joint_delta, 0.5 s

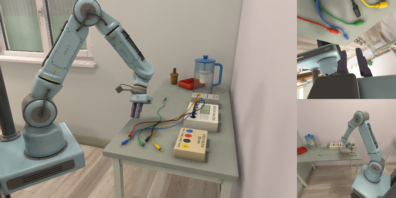R joints 3 26 -10 119 -42 72 -25, 396 -137 881, -46 -31 -84, 19 -95 25, 21. Torso joints 425. Base. Camera -16 -880 1268, 51 78 -35, 84 -55 0

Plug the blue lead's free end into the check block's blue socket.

R507549506556472477459500 B500500500
